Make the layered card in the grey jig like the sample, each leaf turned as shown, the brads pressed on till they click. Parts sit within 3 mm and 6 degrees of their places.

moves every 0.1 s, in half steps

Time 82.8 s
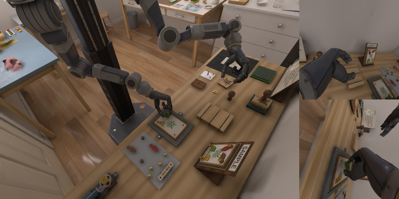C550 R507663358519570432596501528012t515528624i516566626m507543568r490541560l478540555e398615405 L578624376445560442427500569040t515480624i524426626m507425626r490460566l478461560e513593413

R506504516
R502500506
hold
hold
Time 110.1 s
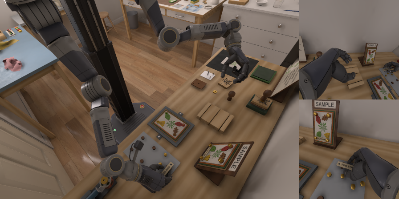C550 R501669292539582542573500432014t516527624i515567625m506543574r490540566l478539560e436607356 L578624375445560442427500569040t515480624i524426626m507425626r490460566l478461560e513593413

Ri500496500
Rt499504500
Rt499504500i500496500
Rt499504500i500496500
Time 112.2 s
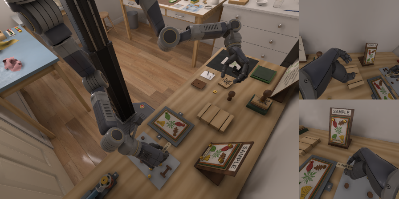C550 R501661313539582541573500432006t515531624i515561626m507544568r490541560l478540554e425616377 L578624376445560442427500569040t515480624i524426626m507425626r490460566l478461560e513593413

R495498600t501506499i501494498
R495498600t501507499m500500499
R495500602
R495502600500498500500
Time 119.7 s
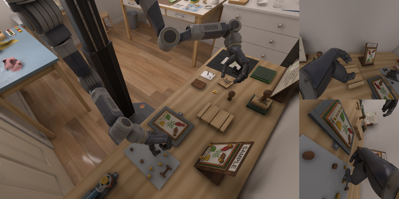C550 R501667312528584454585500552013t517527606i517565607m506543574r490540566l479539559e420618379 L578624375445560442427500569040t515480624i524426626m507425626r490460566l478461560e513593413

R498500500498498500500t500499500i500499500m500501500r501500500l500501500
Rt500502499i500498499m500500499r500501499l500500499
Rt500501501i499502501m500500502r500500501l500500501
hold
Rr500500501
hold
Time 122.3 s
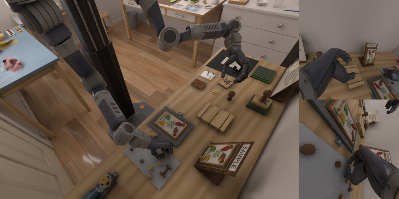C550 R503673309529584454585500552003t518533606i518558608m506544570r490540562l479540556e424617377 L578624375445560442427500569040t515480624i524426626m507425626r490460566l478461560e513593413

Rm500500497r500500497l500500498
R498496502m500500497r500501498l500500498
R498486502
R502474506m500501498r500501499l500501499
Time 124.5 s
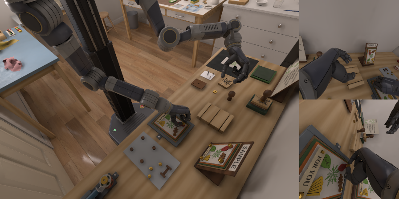C550 R527667344529584454585500552003t518533606i518558607m506545565r490542558l478541553e422617383 L578624375445560442427500569040t515480624i524426626m507425626r490460566l478461560e513593413

R498508502
R498506502500500500500
R498504500
hold
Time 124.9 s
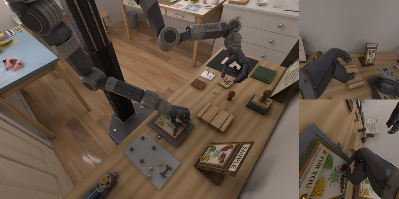C550 R527669344529584453585499552003t517533606i519558607m506545565r490542558l478541553e421618383 L578624375445560442427500569040t515480624i524426626m507425626r490460566l478461560e513593413

Rt500501499i501497499
Rt500501500i500499500
Rt500499500i500501500
Rt500497500i499502500
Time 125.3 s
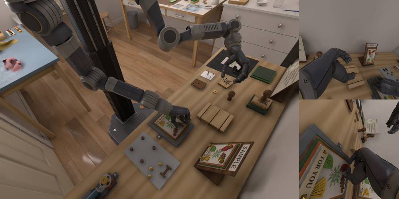C550 R527669344529584453585499552004t517533606i519558607m506545565r490542558l478541553e421618383 L578624375445560442427500569040t515480624i524426626m507425626r490460566l478461560e513593413

Rt500496501i499504500
Rt500497500i499506500m500499503r500500502l500500502
Rm500499505r500500503l500499504
Rm500500506r500500504l500499503
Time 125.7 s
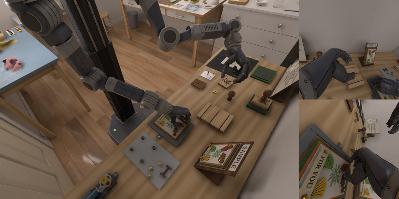C550 R527669344529584453585500552010t517529606i518564607m506544568r490542560l478541555e421618383 L578624375445560442427500569040t515480624i524426626m507425626r490460566l478461560e513593413

R498498502m500500505
Rl500500502
Rm500500502r499500502
hold
Rm500500501r500500502l501500501
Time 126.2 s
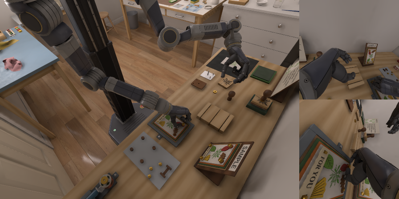C550 R527669344529584453585499552011t517529606i518565608m506544573r490542564l478540558e421618383 L578624375445560442427500569040t515480624i524426626m507425626r490460566l478461560e513593413

R498496500r500499501
R496482498r500499501
R492470494t500499500i500501500r500499501l500499501
R475472473500504500500
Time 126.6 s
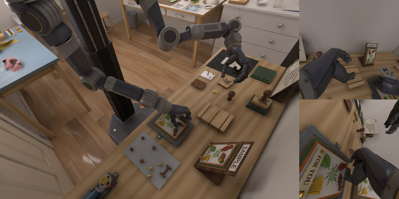C550 R527665344529584453585499552011t517529606i518565608m506543574r490541565l479540559e421618383 L578624375445560442427500569040t515480624i524426626m507425626r490460566l478461560e513593413

R458482447500508500500
R446488430500508500500r500500501
R438492420500510500500
R436496418500512500500
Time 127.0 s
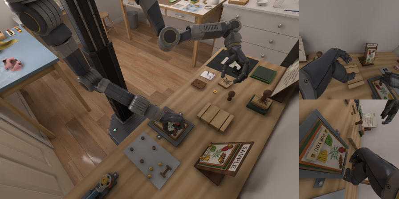C550 R515663329526584452589500546012t517528606i518566608m506544574r490540566l478539559e417618383 L578624375445560442427500569040t515480624i524426626m507425626r490460566l478461560e513593413

R436498418500512500500
R436500420500510500500
R436500420500510500500e516498496
R438500420500510502500e522496491
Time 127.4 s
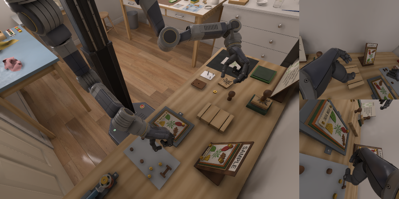C550 R501663311522584450592499539012t517528606i518566608m506544574r490540566l478539559e417618382 L578624375445560442427500569040t515480624i524426626m507425626r490460566l478461560e513593413

R438502422500510502500
R440510424500512500500
R448518433500510500500
R463518451500506500500
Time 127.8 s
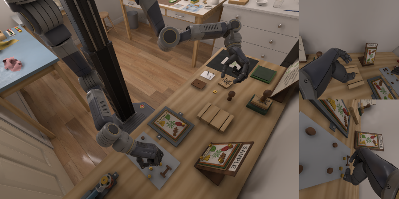C550 R488665295518584449595499532012t517528606i518566608m506544574r490540566l478539559e421617378 L578624375445560442427500569040t515480624i524426626m507425626r490460566l478461560e513593413

R475514471498504500500
R488506486
R494502496
hold
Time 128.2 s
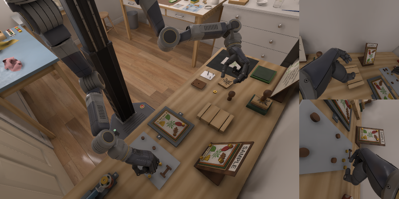C550 R485667290517584448595500530012t517528606i518566608m506544574r490540566l478539559e422617376 L578624375445560442427500569040t515480624i524426626m507425626r490460566l478461560e513593413

hold
hold
R502510494500502500500
R504522488502502502500
R504524486
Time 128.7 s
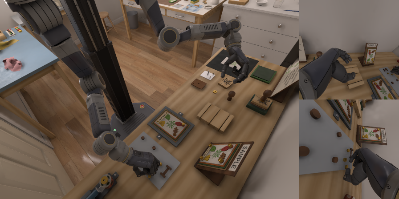C550 R485670289516584448596500529012t517528606i518566608m506544574r490540566l478539559e424616374 L578624375445560442427500569040t515480624i524426626m507425626r490460566l478461560e513593413

R504520488
R500510494
R498502500
hold
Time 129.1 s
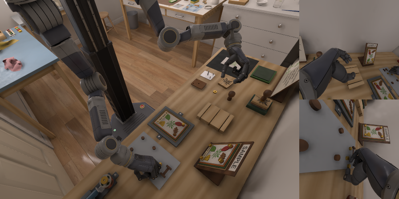C550 R486673287515584448596500529012t517528606i518566608m506544574r490540566l478539559e425616373 L578624375445560442427500569040t515480624i524426626m507425626r490460566l478461560e513593413

Rt500504500i500496500
Rt500505500i500495500
hold
Ri501495500
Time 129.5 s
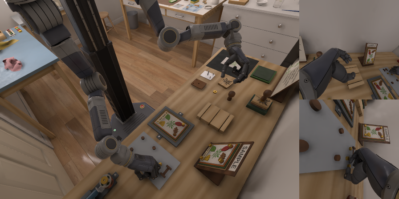C550 R486673287515584448596500529006t517532606i518562608m506544574r490540566l478539559e425616373 L578624375445560442427500569040t515480624i524426626m507425626r490460566l478461560e513593413

Rt500501500i501495500
Rt500502500i500495500
Rt500503500i500495500
Rt500500499i500499499
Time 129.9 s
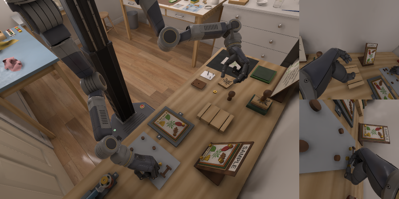C550 R486673287516584448596500529003t517533607i518558608m506544574r490540566l478539559e425616373 L578624375445560442427500569040t515480624i524426626m507425626r490460566l478461560e513593413

Rt501503497i501496497m500500498r500500498l501500499
Rt501506496i501494496m500500497r500500497l501500497
Rm500500497r500500497
Rm500500497r500500497l501500497
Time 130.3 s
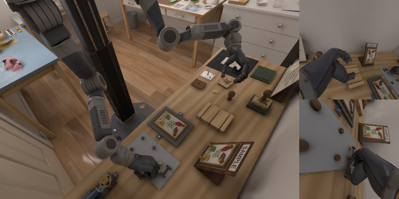C550 R485673287515584449596500529003t518533606i518558607m506544571r490540563l479539557e425616373 L578624375445560442427500569040t515480624i524426626m507425626r490460566l478461560e513593413

Rt500506497i501493497m500500497r500500497
Rt500504498i501495498m500500497r500500497l500500498
Rt500503498i501496498m500500497r500500497l500500498
R500498502t500504497i501495497m500500497l500501498
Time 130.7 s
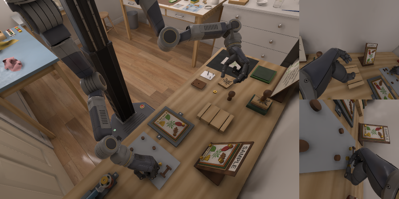C550 R485673287515584448596500529003t518533606i518558608m507544567r490540560l479539554e425616373 L578624375445560442427500569040t515480624i524426626m507425626r490460566l478461560e513593413

R500488502t500505497i501494497m500500497r500501497l500501498
R502476506i501495497m500500497l500501498
R513466522t500502499i500497499m500501498
R525464541r500502499l500501500
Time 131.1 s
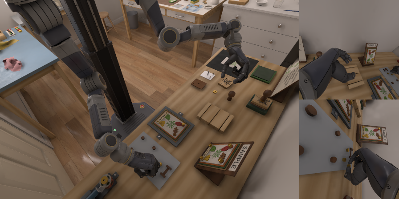C550 R487668289515584449596500529003t518534606i518558608m507544564r490541557l478541552e424616374 L578624375445560442427500569040t515480624i524426626m507425626r490460566l478461560e513593413

R538468563i501497498m500501501
R548476579t500503499i501495498m500500501r500501501
R554486584
R554494586
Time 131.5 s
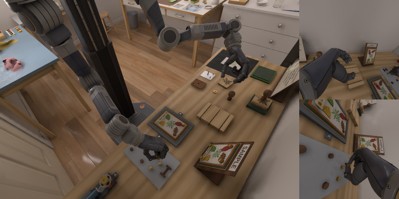C550 R498663305515584448596500529003t517533607i519558608m507545564r490542558l478542552e418618381 L578624375445560442427500569040t515480624i524426626m507425626r490460566l478461560e513593413

R554500586
R554500584
R550506581
R544512573
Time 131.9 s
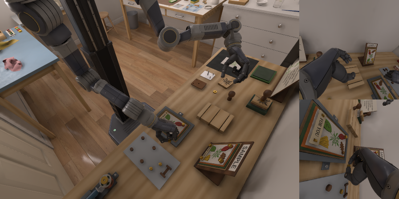C550 R510664323515584448596500529003t517533607i519558608m507545564r490542558l478542552e415618384 L578624375445560442427500569040t515480624i524426626m507425626r490460566l478461560e513593413

R532512555
R519510533
R508506516502500500500
R502502506
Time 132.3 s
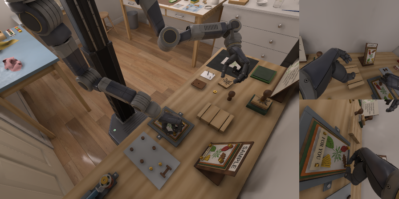C550 R515666331515584449596500529003t517533607i519558608m507545564r490542558l478542552e415618384 L578624375445560442427500569040t515480624i524426626m507425626r490460566l478461560e513593413

hold
hold
hold
R498502502498500498500
R498506502
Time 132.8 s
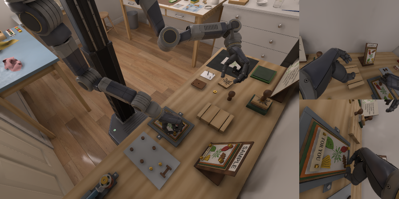C550 R516667332516584448596500529003t517533607i519558608m507545564r490542558l478542552e415618384 L578624375445560442427500569040t515480624i524426626m507425626r490460566l478461560e513593413

R498508502
R498506500
R498504500
R498504500
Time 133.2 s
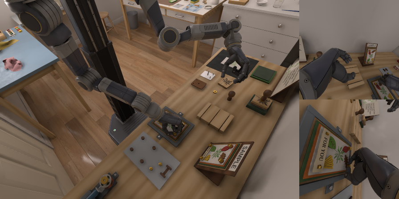C550 R516668332516584448596500529003t517533607i519558608m507545564r490542558l478542552e415618384 L578624375445560442427500569040t515480624i524426626m507425626r490460566l478461560e513593413

hold
Ri500497498
Rt500501499i500499499
Rt500499500i500501500
Rt500497500i500502500
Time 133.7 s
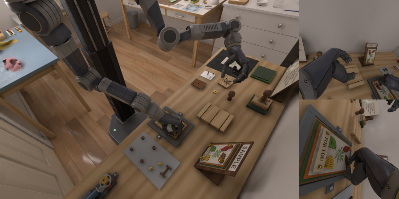C550 R516669332516584448596500529003t517533606i518558608m507545564r490542558l478542552e415618384 L578624375445560442427500569040t515480624i524426626m507425626r490460566l478461560e513593413

Rt500496500i500504500
Rt500496500i499507500m500499503r500500502l500499501
Rt500498500m500499506r500498504
Rm500499507r500500504l501498503
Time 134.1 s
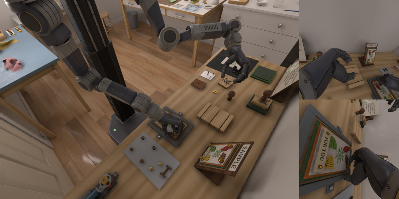C550 R516669332516584448596500529011t517529607i518565608m507544568r490542560l478541553e415618384 L578624375445560442427500569040t515480624i524426626m507425626r490460566l478461560e513593413

Rm500500506r499501503l501498504
Rr500500502l501498503
Rr500500502l500500502
Rl500500502
Rm500500501r500499502
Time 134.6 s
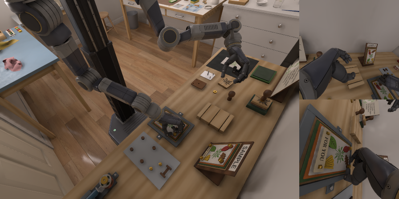C550 R516669332516584448596500529011t517528607i517566608m507543573r490542564l479539558e415618384 L578624375445560442427500569040t515480624i524426626m507425626r490460566l478461560e513593413

R498496502l500500502
R496482500500502500500
R494470492r500499501
R479470467500508500500
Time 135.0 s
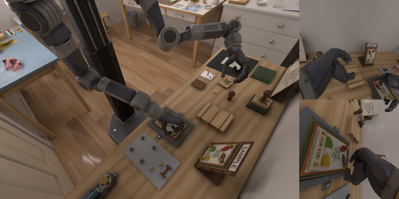C550 R515665330515584448596500528011t517528607i517566608m507543574r490540566l478539559e415618384 L578624375445560442427500569040t515480624i524426626m507425626r490460566l478461560e513593413

R462478441500516500500
R450488423500520500500
R448496413500522500500e512498502
R448506413500522500500
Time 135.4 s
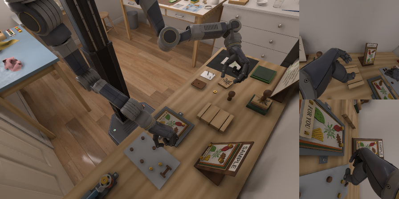C550 R504663313507584447599500512011t517528607i517566608m507543574r490540566l478539559e415618384 L578624375445560442427500569040t515480624i524426626m507425626r490460566l478461560e513593413

R454514425498518500500
R466518447498514500500
R481518471
R490512486500504500500
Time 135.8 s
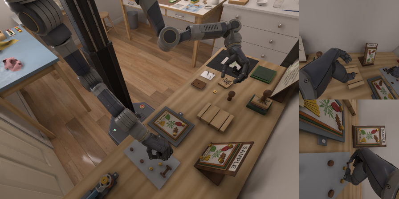C550 R497667302502584446600500504011t517528607i517566608m507543574r490540566l478539559e418618383 L578624375445560442427500569040t515480624i524426626m507425626r490460566l478461560e513593413

R494506494
R498500500
hold
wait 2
R500510494
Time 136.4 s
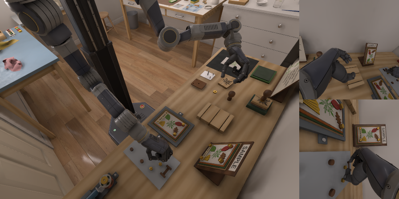C550 R497667302502584446600500503011t517528607i517566608m507543574r490540566l478539559e418618383 L578624375445560442427500569040t515480624i524426626m507425626r490460566l478461560e513593413

R500522486498498498500
R500524484
R498520486500500500500
R498510494
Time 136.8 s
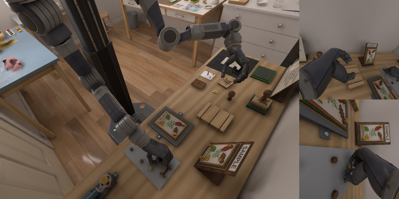C550 R497672299502584445600500504011t517528607i517566608m507543574r490540566l479539559e420618381 L578624375445560442427500569040t515480624i524426626m507425626r490460566l478461560e513593413

R498502500
hold
Rt500505500i500495500
hold
